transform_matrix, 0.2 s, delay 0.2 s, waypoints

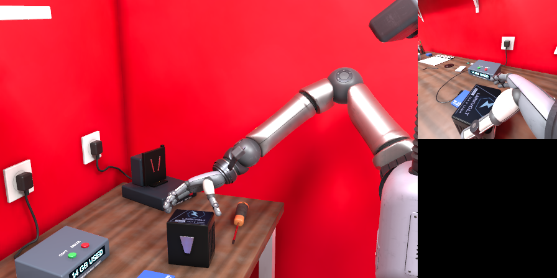R 520 -22 963, -7 76 -64, 99 11 2, 81, tips 13 -21 97, 18 100 98, 3 102 98, -11 102 95. Camera 140 848 1392, 35 -90 -26, -93 -36 -2
matrix: -0.091 0.993 -0.072 0.520 0.638 0.114 0.761 -0.022 0.764 0.023 -0.644 0.963; gripper: 0.081; thumb: 0.013 -0.021 0.097; index: 0.018 0.100 0.098; middle: 0.003 0.102 0.098; ring: -0.011 0.102 0.095

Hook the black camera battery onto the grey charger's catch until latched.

matrix: -0.088 0.994 -0.070 0.519 0.639 0.110 0.761 -0.021 0.764 0.023 -0.644 0.943; thumb: 0.014 0.003 0.104; index: 0.017 0.085 0.103; middle: 0.003 0.093 0.101; ring: -0.011 0.097 0.098
